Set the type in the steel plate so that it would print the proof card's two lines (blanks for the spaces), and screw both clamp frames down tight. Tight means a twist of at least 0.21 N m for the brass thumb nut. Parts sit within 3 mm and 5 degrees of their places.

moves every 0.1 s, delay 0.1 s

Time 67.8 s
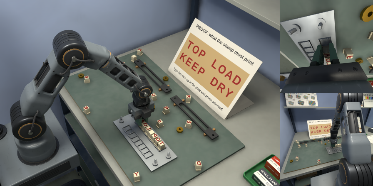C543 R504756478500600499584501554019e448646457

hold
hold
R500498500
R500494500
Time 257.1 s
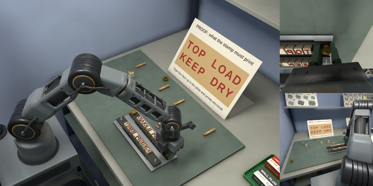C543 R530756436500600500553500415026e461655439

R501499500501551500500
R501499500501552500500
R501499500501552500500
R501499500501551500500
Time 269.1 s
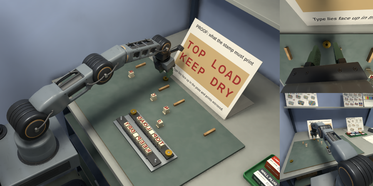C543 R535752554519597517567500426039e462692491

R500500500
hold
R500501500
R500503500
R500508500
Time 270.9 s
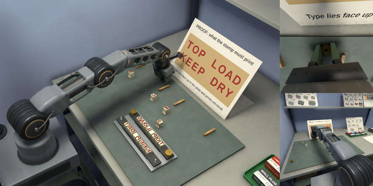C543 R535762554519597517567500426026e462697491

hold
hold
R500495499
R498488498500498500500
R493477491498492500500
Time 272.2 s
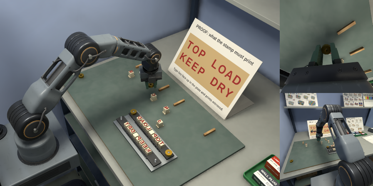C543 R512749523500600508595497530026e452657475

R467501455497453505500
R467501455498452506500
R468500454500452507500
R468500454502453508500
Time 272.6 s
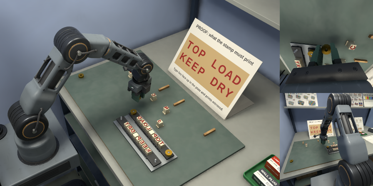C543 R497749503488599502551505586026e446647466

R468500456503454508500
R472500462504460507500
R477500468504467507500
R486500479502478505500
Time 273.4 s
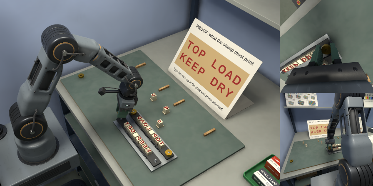C543 R483749483475597495482500598026e440641458

hold
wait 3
R501501500
R501503500
R500506500
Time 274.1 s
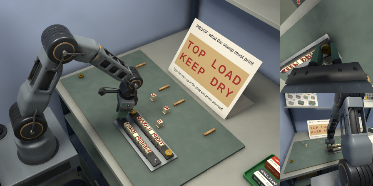C543 R483750483475597495482500598026e440642459

R500509500
R500509501
R500508501
R500505500
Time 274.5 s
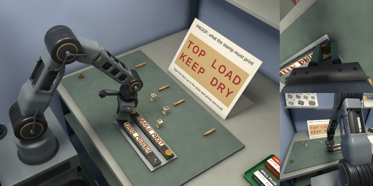C543 R483753484475597495482500598026e442643460

R500504500
R500503500
R500502500
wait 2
R500503500500500500510
R500503500500500500509
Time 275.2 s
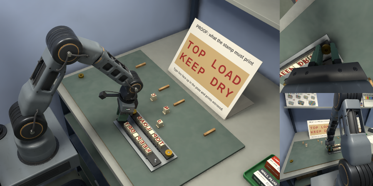C543 R483754483475597495482500598026e443643460

hold
hold
hold
hold
hold
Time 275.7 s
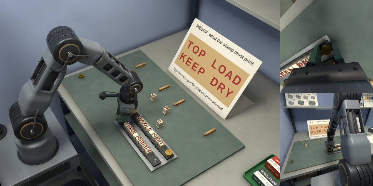C543 R483755483475597495482500598035e443644460

R500499500501499498500
R500499500502498494500
R500499500502496490500
R500500499503495488500
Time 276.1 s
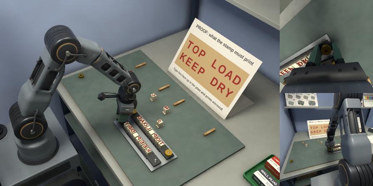C543 R483755484483599497479500598035e440642459

R500500499503495487500
R500499500503496489500
R500499500502498493500
R500500500501499497500
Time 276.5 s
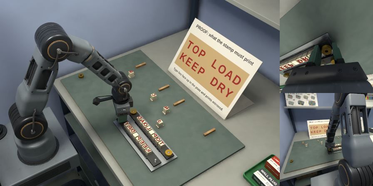C543 R483754483499600500473499596035e435639457

hold
hold
R500500500499500500480
hold
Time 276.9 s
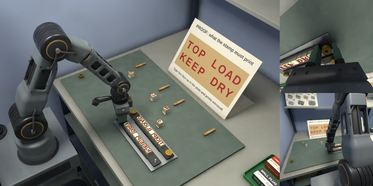C543 R483755483500600500472500596035e435639457

R501500500500500500500
hold
hold
R500500499
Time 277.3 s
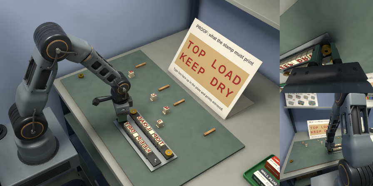C543 R483755484500600500472500596027e435639457

hold
R500501499
R500502499
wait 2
R500502499500521500500
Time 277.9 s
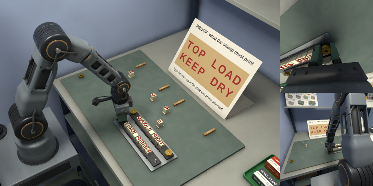C543 R483755484500600500473500596026e435639457

R500502499500543500500
R500502499500550501500
R500502499500551501500
R500502499500552501500
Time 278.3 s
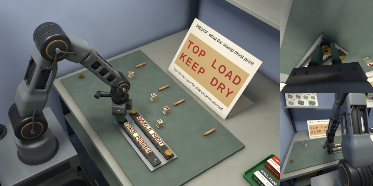C543 R483755484500600500532500595026e435639457

R500502499500552500500
R500502500500551500500
R500502500500551501500
R500502500500551501500
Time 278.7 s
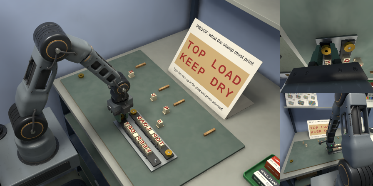C543 R483755483500600500589499545026e435639457

R500502500500552501500
R501502500500552501500
R501502500500551501500
R501502500500551500500
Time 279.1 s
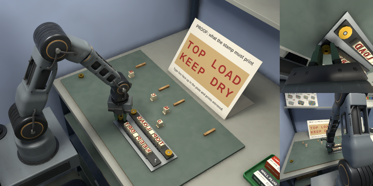C543 R483755483500600500595500469026e435639457

R501502500500552500500
R501502500500552501500
R501502500500551501500
R501502500500551501500
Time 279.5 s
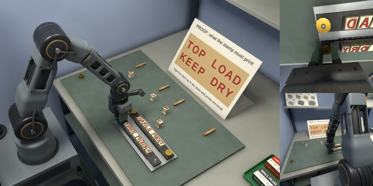C543 R483755484500600500546500411026e435639458

R501501499500551500500
R501501499500551500500
R501501499500552500500
R501501499500552500500
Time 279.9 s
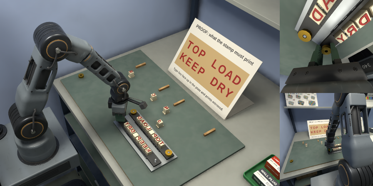C543 R483755484500600500471500404026e435639458

R501501499500552500500
R501501499500552500500
R501501499500551501500
R501501499501551501500
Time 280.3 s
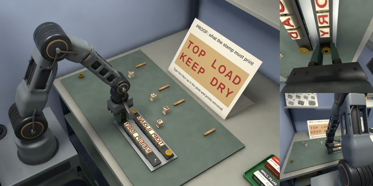C543 R483755484500600500412500453026e435639458

R501501499500552500500
R501501499500552500500
R501501498500551500500
R501501498500551500500
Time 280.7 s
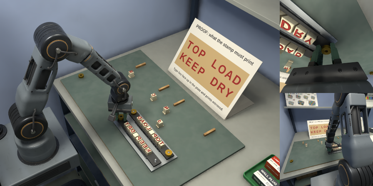C543 R483755484500600500404500529026e435639458

R500501498500548501500
R500501499500530501500
R500501499500511500500
hold
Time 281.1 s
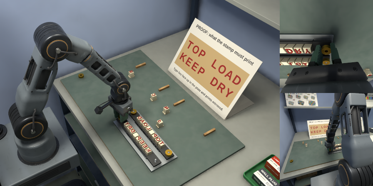C543 R483755484501600501433500574026e435639458

hold
R500501499500500500510
R500501499499500501509
hold
R500501499500500500500
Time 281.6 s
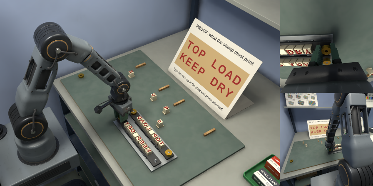C543 R483755484500600500434500575026e435639458

hold
hold
R500500500500496500500
R500500500500478500500
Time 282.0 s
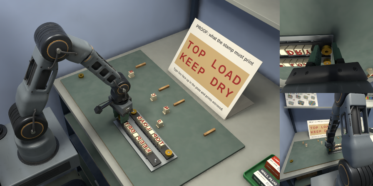C543 R483755483500600500433500574035e436639458

R500500500500459500500
R500500500500451500500
R500500500500449499500
R500500500500449499500
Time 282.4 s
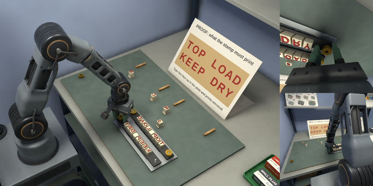C543 R483755483500600500403500523035e436639458

R500500500500449500500
R500500500500449500500
R500500500500449500500
R500500500500449500500
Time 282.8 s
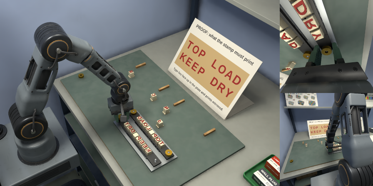C543 R483755484500600500415500447035e436639458

R500500500500449500500
R500500499500449499500
R500500499500448499500
R500500500500448500500
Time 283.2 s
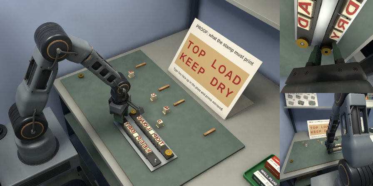C543 R483755483501600500477500403035e435639458

R500500501500449500500
R500500500500449500500
R500500500500449500500
R500500500500449499500
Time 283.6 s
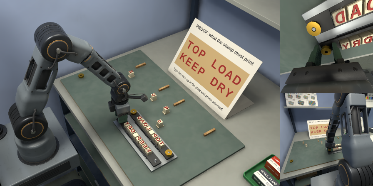C543 R483755483500600500553500415035e436639458

R500500500500449499500
R500500500500449500500
R501500500500448500500
R500500500500449499500
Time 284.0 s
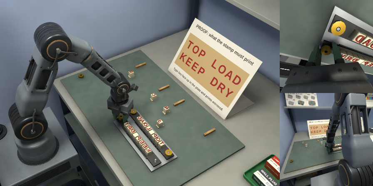C543 R483755484500600500597500477035e436639458

R500500500500449499500
R500500500500449500500
R500500500500449500500
R500500500500449499500
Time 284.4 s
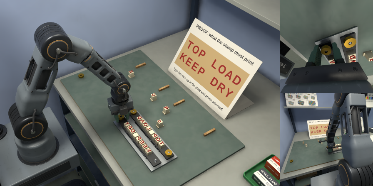C543 R483755484500600500585500553035e436639458

R500499500500449499500
R500500500500448500500
R500500500500452500480
R500500499500471499500
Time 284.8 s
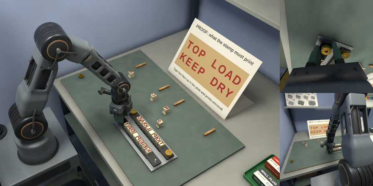C543 R483755484500600500523500597035e436639458

R500500499500490499500
R500500500
hold
hold
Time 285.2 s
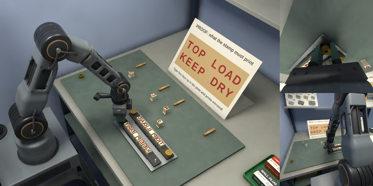C543 R483755484501600500506500600026e435639458

R500500499500504501500
R500500499500522501500
R500500499500541501500
R500500500500550501500
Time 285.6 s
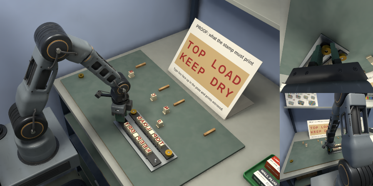C543 R483755484500600500537500593026e436639458

R500500500500552501500
R500500500500552500500
R500500500500551500500
R500500500500551501500
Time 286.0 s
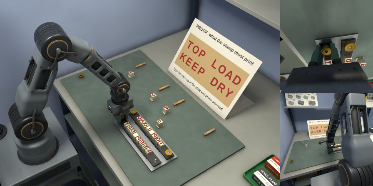C543 R483755483501600500592499539026e435639458

R500500500500551501500
R500500500500551501500
R501500500500552501500
R501500500500552501500
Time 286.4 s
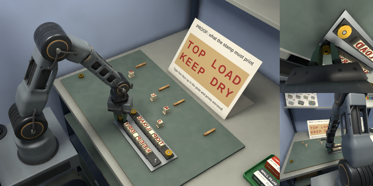C543 R483755483501600500593499462026e435639458

R501500500500551501500
R501500500501551501500
R501499500501552500500
R501499500500552500500
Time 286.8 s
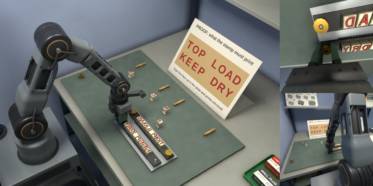C543 R483755484500600500539500408026e435639458

R501499500500551500500
R501499500501551500500
R501499499501551500500
R501499499500552500500
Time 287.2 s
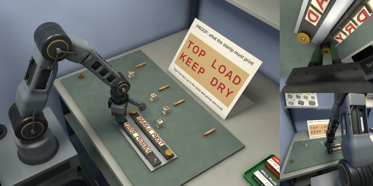C543 R483755484500600500462500407026e435639458

R501499499500551501500
R501499499501551500500
R501499499500552500500
R501499499500551500500
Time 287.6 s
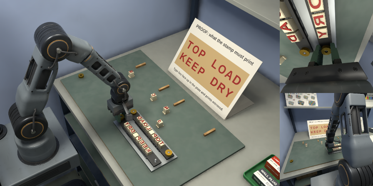C543 R483755484500600500408500461026e436639458

R501499499500551500500
R501499499500552500500
R501499499500552500500
R500499499500551501500
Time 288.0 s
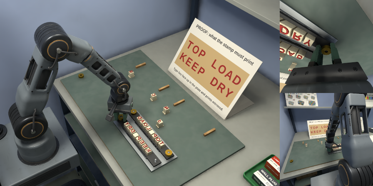C543 R483755484500600500407500538026e436639458

R500499499500548500500
R500499499500530500500
hold
hold
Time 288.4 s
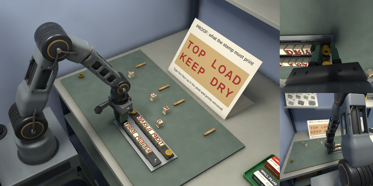C543 R483755484500600500434501575026e436639458

hold
R500499499500500500510
R500499499500500500509
hold
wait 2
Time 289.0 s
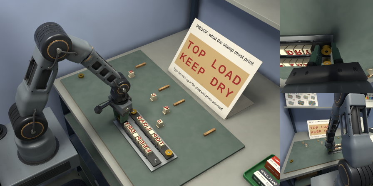C543 R483755483501600500434501575035e435639458

hold
R500500500500488500500
R500500500500467500500
R500500500500454500500
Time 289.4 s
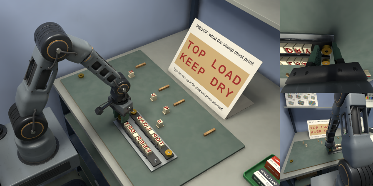C543 R483755483500600500418501557035e435639458

R500500500500450500500
R500501500500449500500
R500501500500448500500
R500500500500448500500
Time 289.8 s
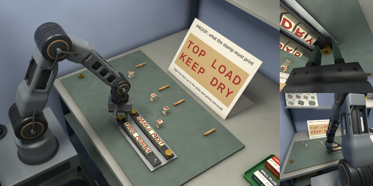C543 R483756484500600500401500483035e436639458

R500500500500449500500
R500500500500449500500
R500500500500449500500
R500500500500449500500
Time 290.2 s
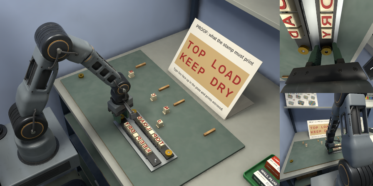C543 R483756484500600500442500419035e436639458

R500500500500449500500
R500500500500449500500
R500500500500449499500
R500500500501449499500
